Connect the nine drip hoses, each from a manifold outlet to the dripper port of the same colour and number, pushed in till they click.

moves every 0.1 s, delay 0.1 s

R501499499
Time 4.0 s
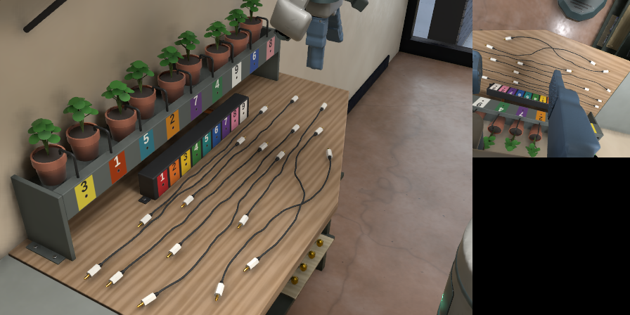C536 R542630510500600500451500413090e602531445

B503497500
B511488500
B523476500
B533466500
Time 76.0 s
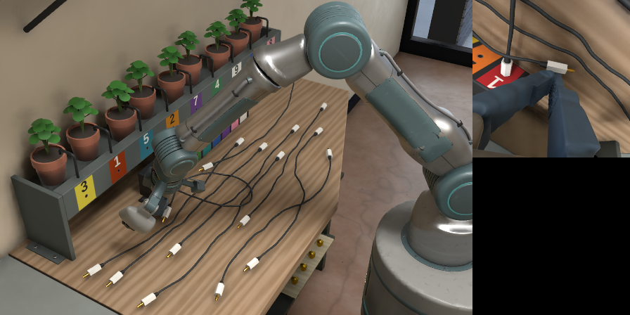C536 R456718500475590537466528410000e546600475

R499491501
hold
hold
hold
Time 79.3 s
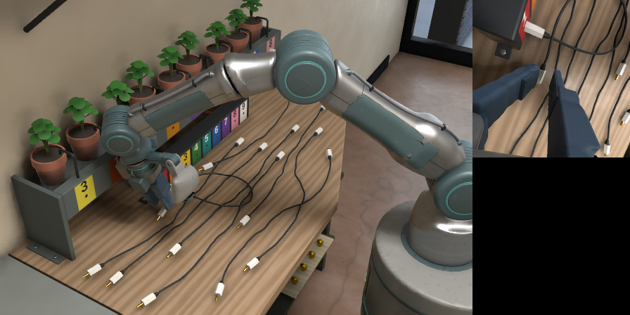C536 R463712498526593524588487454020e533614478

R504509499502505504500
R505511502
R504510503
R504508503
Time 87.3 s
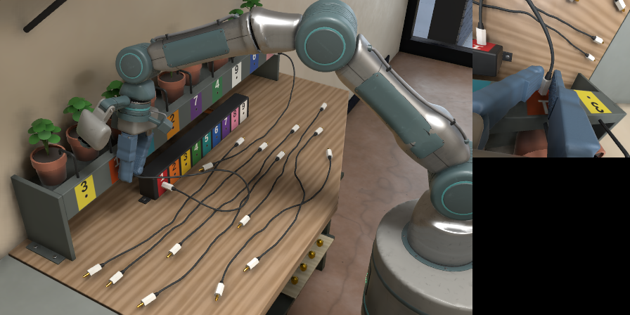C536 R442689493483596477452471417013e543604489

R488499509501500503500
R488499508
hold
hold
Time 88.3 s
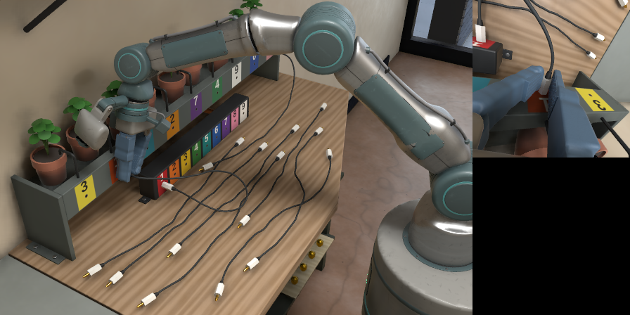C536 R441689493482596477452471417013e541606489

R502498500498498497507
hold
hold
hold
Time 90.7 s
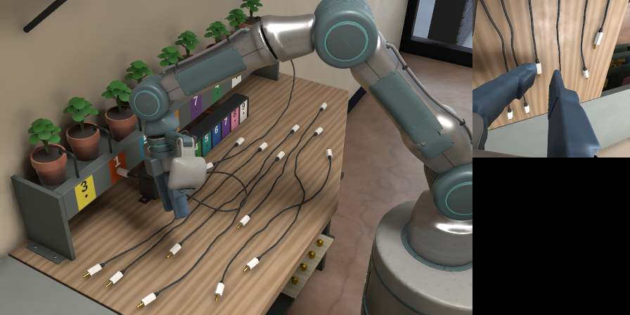C536 R473698472519596478562471427024e549597479

R495529502500475500500
R497525501500481500500
R499519501500487500500
R501509501
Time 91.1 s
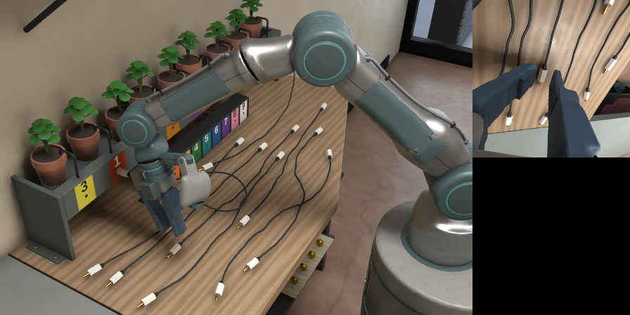C536 R471709472525596484580470448024e540605478

R501502501500498501500
hold
hold
R501499500
hold
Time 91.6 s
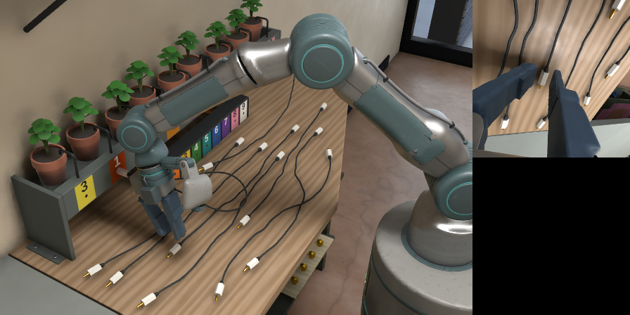C536 R471712472525596486583471453024e539606477

R501500500500500500494
R502506497500502500500
R502514495500505500500
R504516495
R504513497
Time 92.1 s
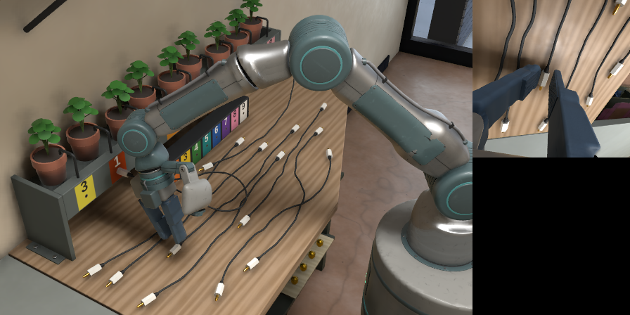C536 R471714471525596485583471452018e538607477

R504509498
R503507498
R503505499
R503503499
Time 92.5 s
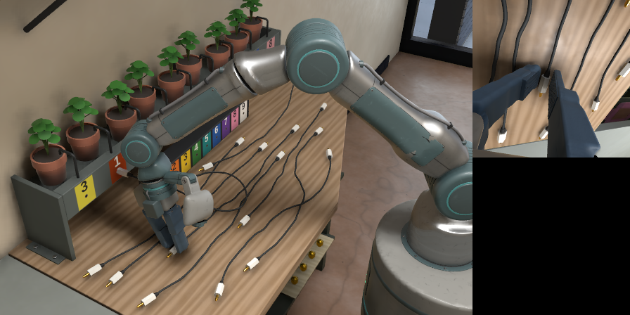C536 R472720470525596484581471450018e537609477

R502501500
R502501500
hold
R502501500500500499482
hold
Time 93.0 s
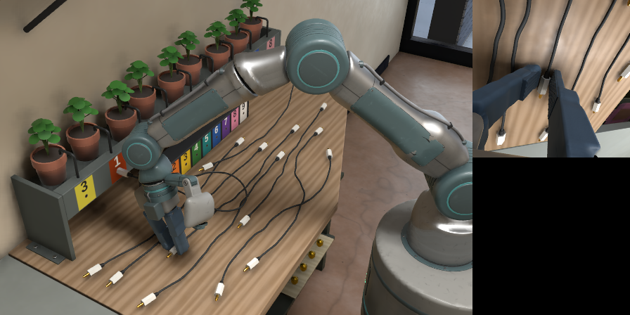C536 R472720470524596485581471449018e537609477

hold
hold
hold
hold
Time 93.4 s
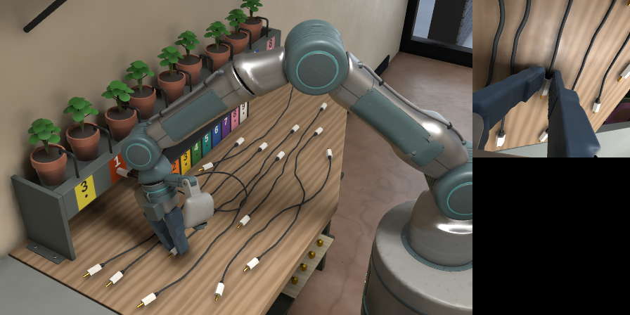C536 R472720470525596485581471449012e537609477

R501489503500504500500
R500476506500508500500
R499458513500514501500
R500447519500519500500
R502440526500525500500
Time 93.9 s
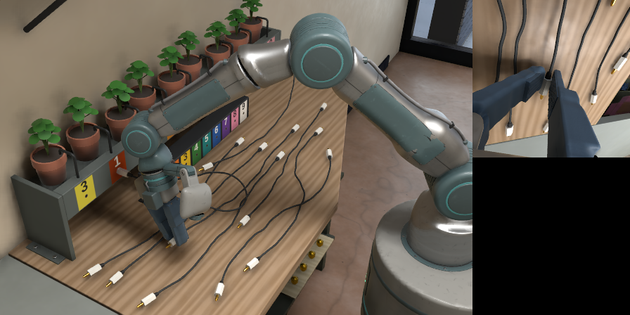C536 R472713472523596482576471441012e540605478

R504442530500528499500
R505449535500529499500
R506460537499530500500
R506475538499531500500
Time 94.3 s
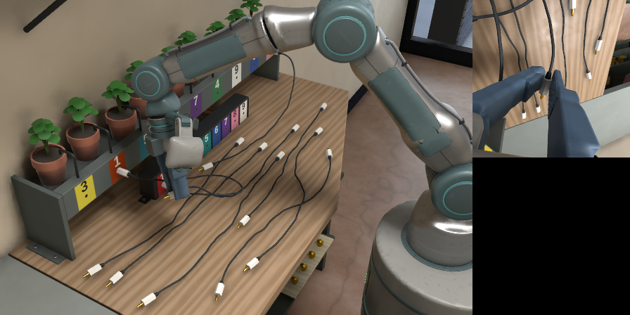C536 R473690484515596475549471418012e551596485

R507488539500531500500
R506504539500531499500
R506517539500531500500
R505532539500530500500
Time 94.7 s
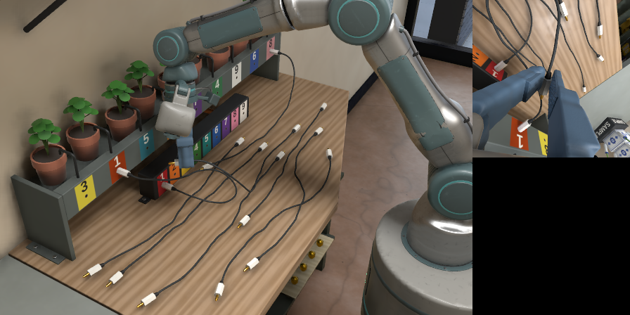C536 R475685499503595470509469405012e558592492

R503543537501530500500
R501551533501529500500
R499551528501526500500
R497542521501519501500
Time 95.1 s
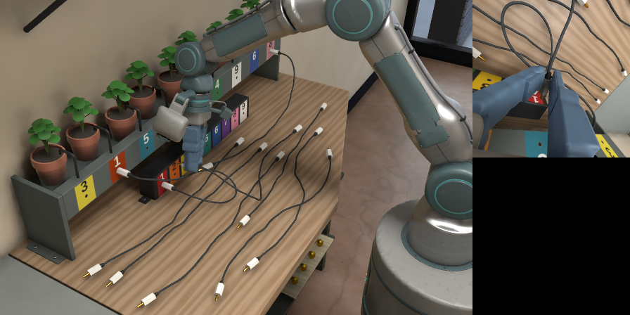C536 R476701514491595470469469410012e558594499

R495530514501513501500
R496515507501507501500
hold
R500499500500500500500
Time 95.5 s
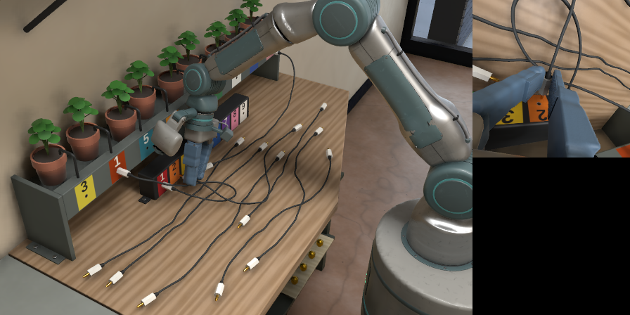C536 R474714521485595473451469418012e554599504

hold
R501499499
hold
hold
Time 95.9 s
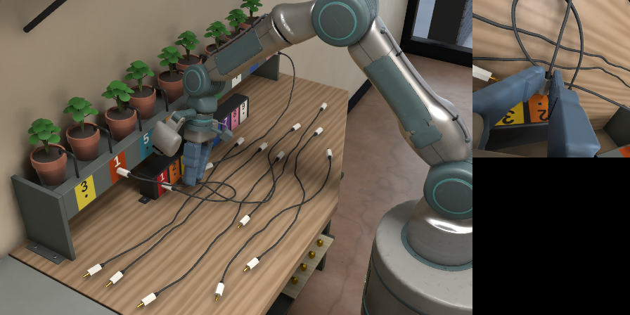C536 R473715521485595473451469418012e554599504

hold
R498499501
R496499503
R494499504
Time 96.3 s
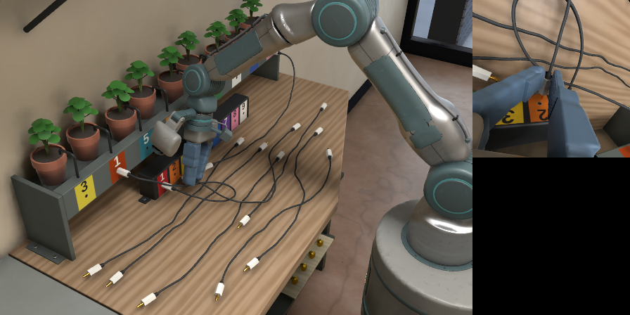C536 R473714521485595473451469418012e553599504

R494499504
R493498504
R493498505
R492498505
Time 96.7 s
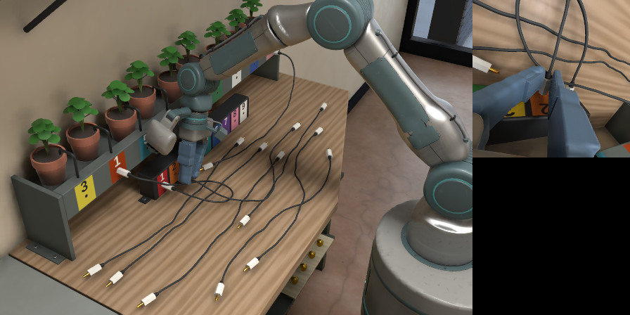C536 R470715523485595473451469418012e552601505

R490498507
R488498508501501502500
R487498508502502502500
hold
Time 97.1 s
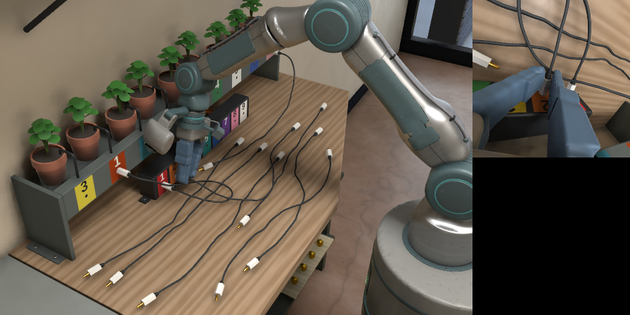C536 R469715523485595472452469418012e550603506

hold
R492497505500502499500
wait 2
R496498503
R500498500499502498510
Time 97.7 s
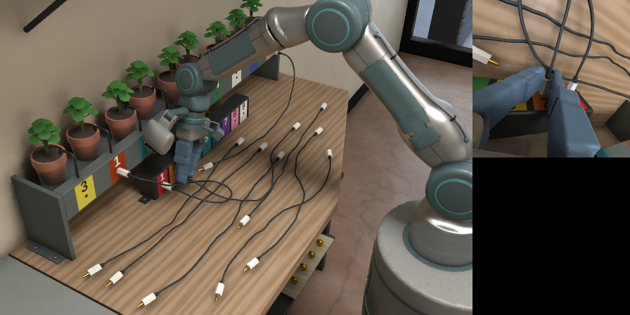C536 R468715524483595474453469417012e550603506

R501499500499501498508
hold
hold
hold
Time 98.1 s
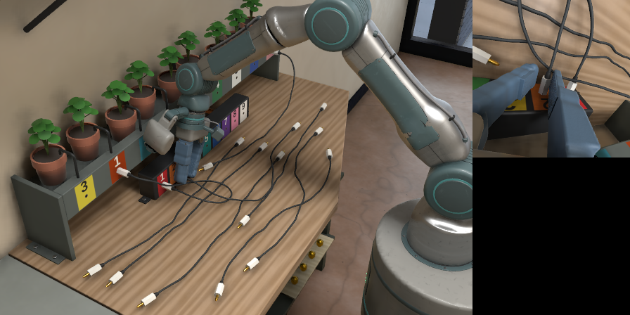C536 R468715524483595474453469417020e550602506

hold
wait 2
R504491500
R507484498
R512476491500496498500
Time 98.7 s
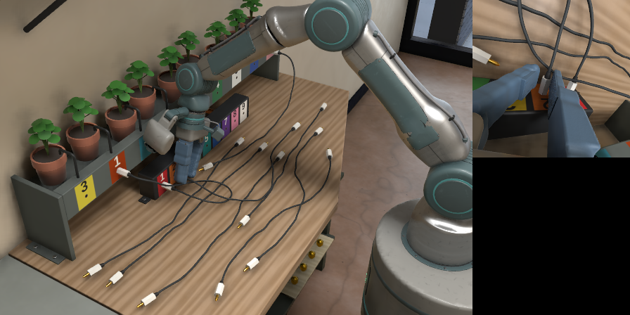C536 R468715524483595474453469417020e551602505

R515474482500489499500
R515471467500481499500
R513470453500475499504
R507473443500472499500
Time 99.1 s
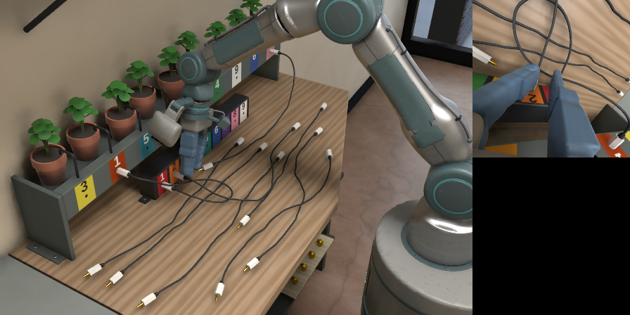C536 R473705517488595472464469412020e556596501

R501477440500470500500
R494483440499470500500
R489488441499470500500
R482494443500470499500
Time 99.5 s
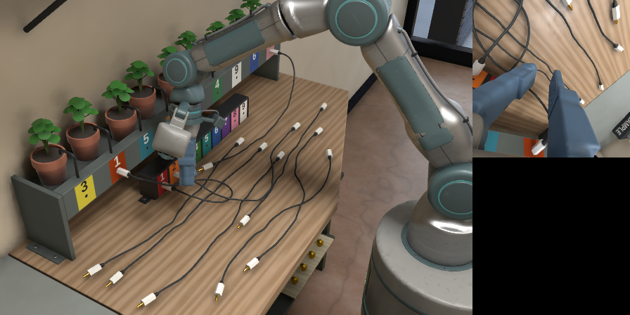C536 R474696494500596470502470404024e556593490

R477498446500470500500
R472504449499471500500
R468509453499471500500
R464516458500471500500
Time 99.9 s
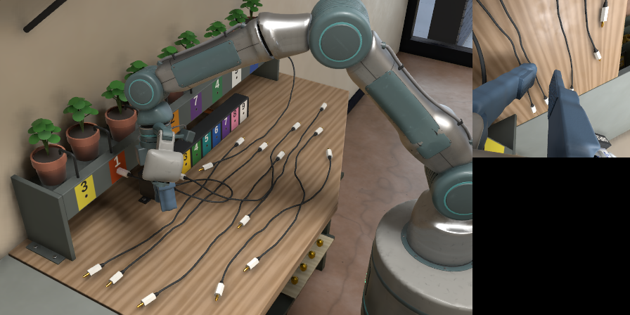C536 R465695472512596474540471413024e545600481

R462521463500471501500
R464525470499472501500
R467527476499474501500
R477525484499480501500
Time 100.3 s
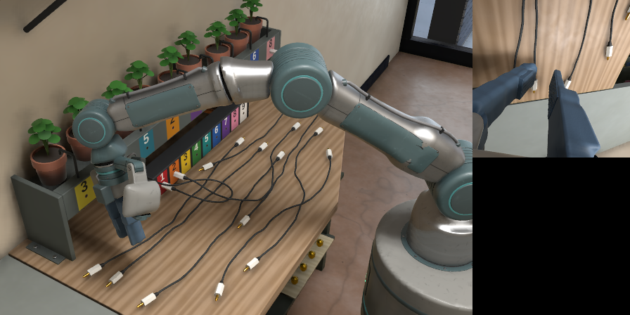C536 R451701458521596480568471433024e528621471

R488519491500487501500
R497509497500494501500
hold
R501499501
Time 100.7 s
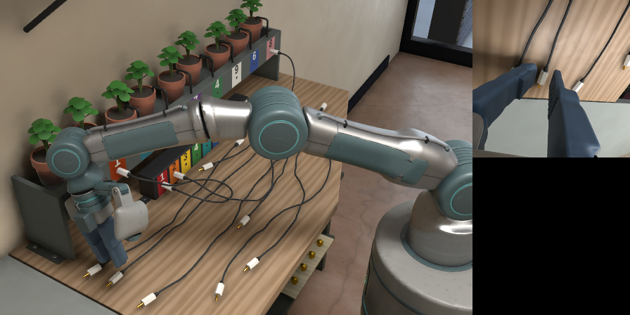C536 R443711451526596486583471453024e520637467

hold
R501498501500500500500
hold
hold
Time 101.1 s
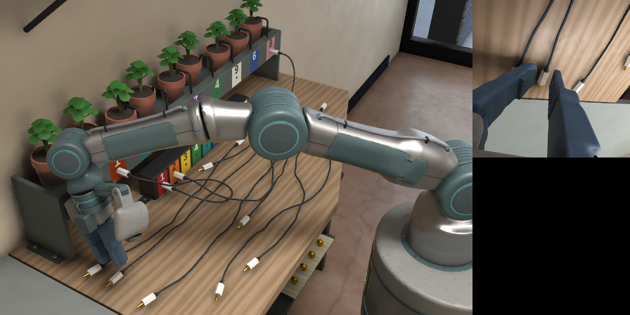C536 R443711452525596486583471453024e520637467

hold
R503507497500504500494
R503515495500508500500
R504517495500507500500
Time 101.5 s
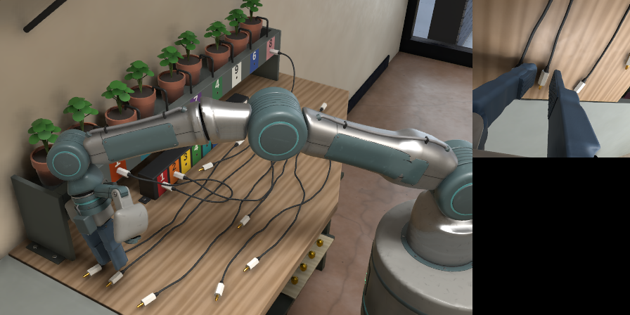C536 R443713451525596485582471450024e520637467

R504513497
R505509498
R504507499
R503505499
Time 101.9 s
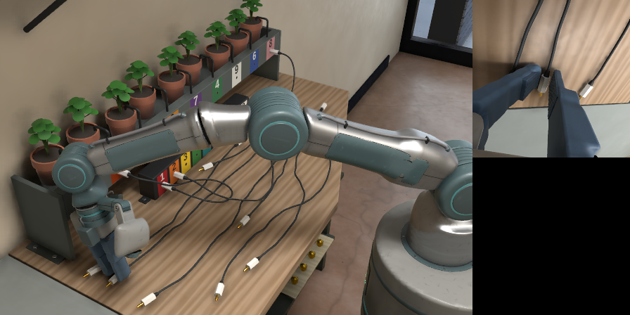C536 R444719450525596484579471447018e521637467

R502503499
R502501500
hold
hold
R502501500499500500483
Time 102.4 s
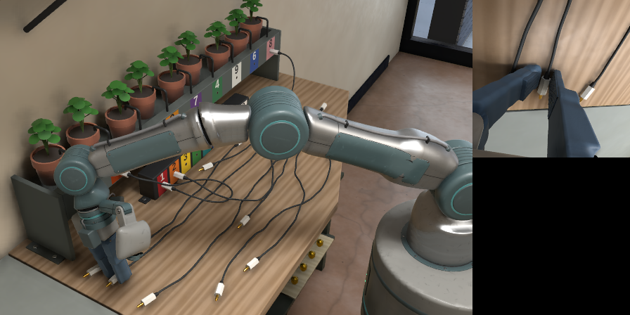C536 R444720450524596484579471447017e521636467

hold
hold
hold
hold
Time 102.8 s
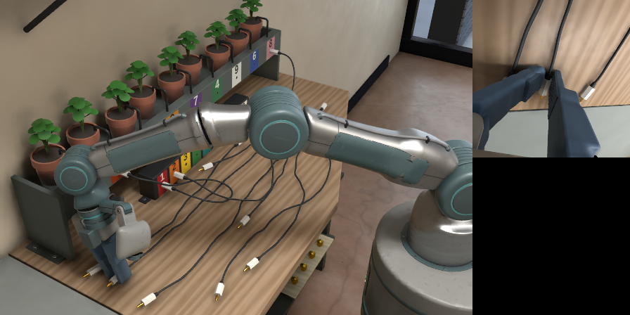C536 R444720450524596483580471447012e521636467

hold
R504493500500504500500
R506485499500508500500
R510475498500516500500
R515472497500522500500
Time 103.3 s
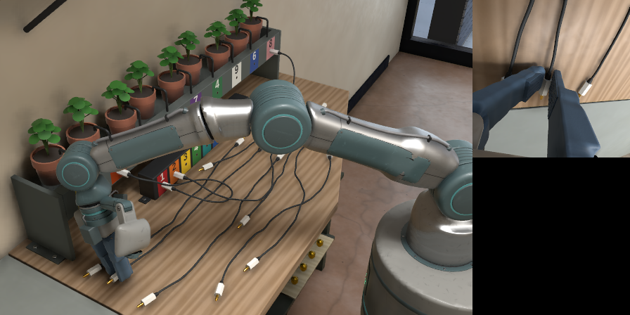C536 R445717449523596482575471441012e522634467

R518471498500527500500
R518472499500528500500
R515473502500529500500
R511474504500529499500
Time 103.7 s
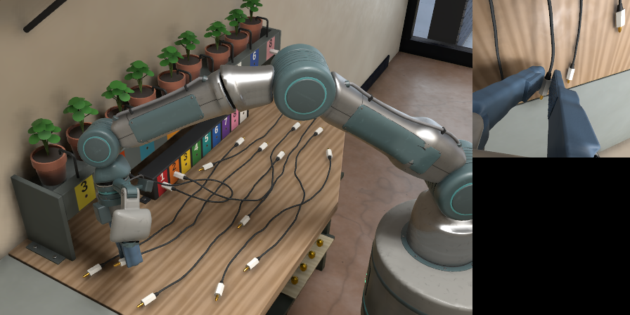C536 R451707448515596475548471417012e531617469

R506475507500529499500
R500476511500528500500
R494477515500528500500
R489478518500529500500
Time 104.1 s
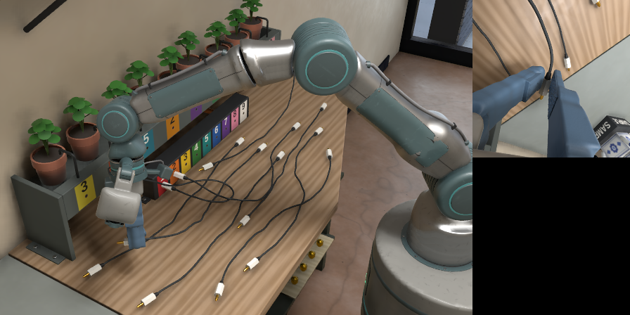C536 R453697452504596471512471405012e539606472

R483480521500529500500
R478482524501529500500
R473485526501527500500
R470490526500525501500
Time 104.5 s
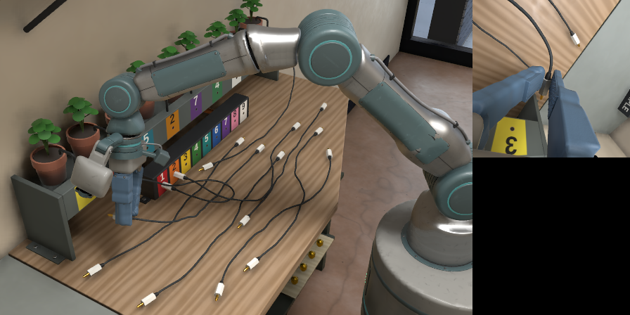C536 R445690460493596472473471408012e542604476

R474495522500519501500
R481499516500513501500
R490500508
R497500503500503501500
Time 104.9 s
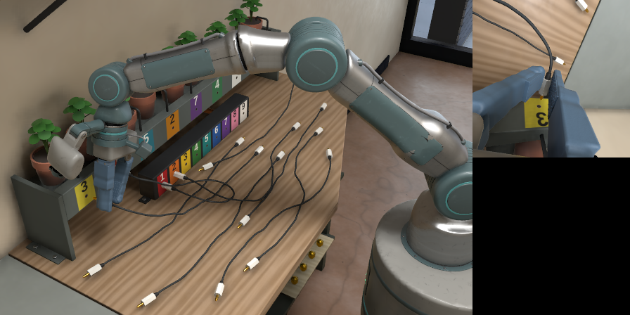C536 R435688468487596474453471417012e537609479

hold
hold
R502498500
R500498501
R497497501500499499500
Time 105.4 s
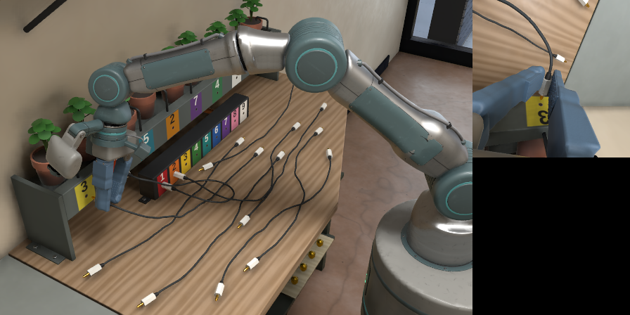C536 R434689468485595474451470418012e537609479

R495498502
R494498503
R495498504
R494498505
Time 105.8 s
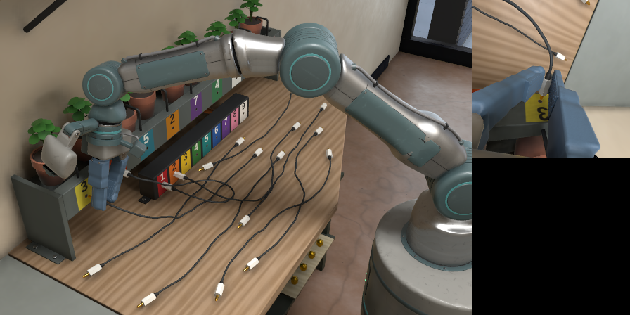C536 R432689469487596474451471418012e535612479

R493499506
R491498507
R490498507501501502500
R490498507501501503500
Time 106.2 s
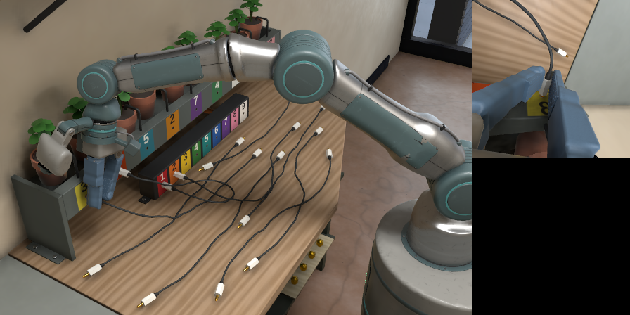C536 R430689470487596474451471418012e532616480

R489498508
hold
hold
R493498505501500503500
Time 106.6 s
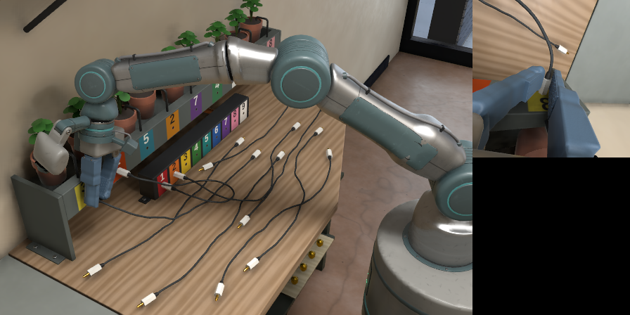C536 R428689471487596474451471418012e530618481

hold
hold
hold
R497498503501500502500
R500498501501500502510
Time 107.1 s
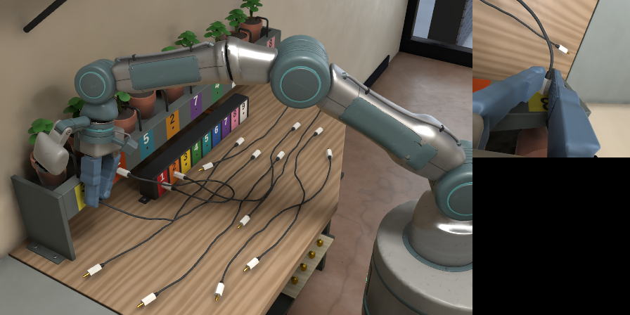C536 R428689471486596475451471418011e530618481

R501498500500500501509
hold
hold
R503498500501500501500
